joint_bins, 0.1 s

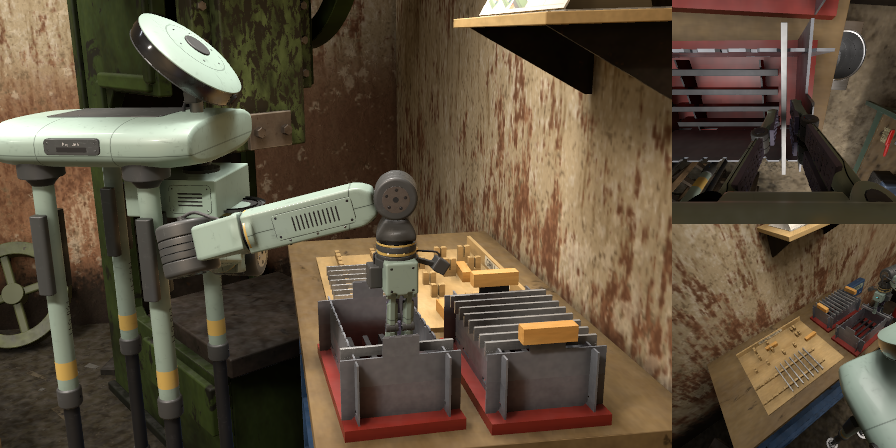R joints 88 106 -75 92 -73 104 -13, 620 -328 139, 0 0 -100, 36 -93 0, 15. Torso joints 611. Base. Camera 775 -1408 630, -22 94 -26, 98 22 -3

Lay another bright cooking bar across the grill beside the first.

127 131 131 125 131 131 128 32 128 128 128 128
